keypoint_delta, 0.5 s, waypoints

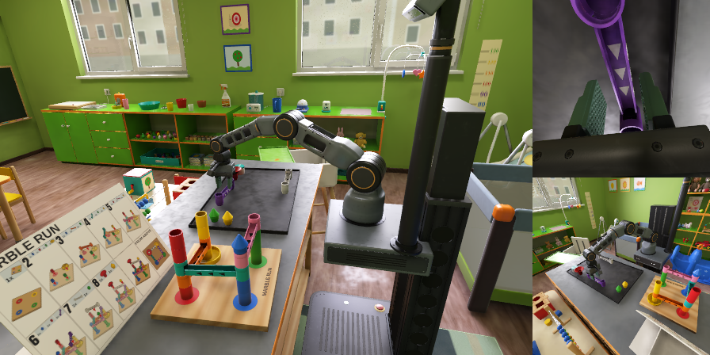R -207 560 1234, 0 100 0, -98 0 20, 39. Base. Camera 624, -1 40 92, 100 4 0

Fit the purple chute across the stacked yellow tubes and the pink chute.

R500532500500501500500501501 B500500500
